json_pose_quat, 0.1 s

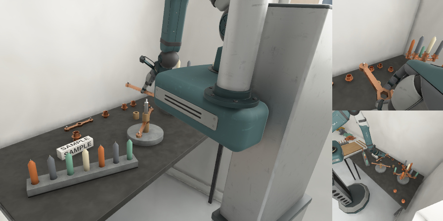R 581 -62 1003, 34 36 -87, 72 -69 0, 14, tips 15 27 124, 15 66 125, 7 45 63. Base. Camera -275 478 1342, 72 -57 -40, -60 -80 7
{"arm": {"position": [0.581, -0.062, 1.003], "rotation": [0.100, -0.889, -0.381, -0.236], "gripper": 0.014, "thumb": [0.015, 0.027, 0.124], "index": [0.015, 0.066, 0.125], "middle": [0.007, 0.045, 0.063]}, "base": [0.000, 0.000, 0.000]}

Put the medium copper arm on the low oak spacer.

{"arm": {"position": [0.556, -0.074, 0.993], "rotation": [0.097, -0.895, -0.367, -0.233], "gripper": 0.000, "thumb": [0.016, 0.046, 0.118], "index": [0.018, 0.046, 0.119], "middle": [0.007, 0.044, 0.063]}}
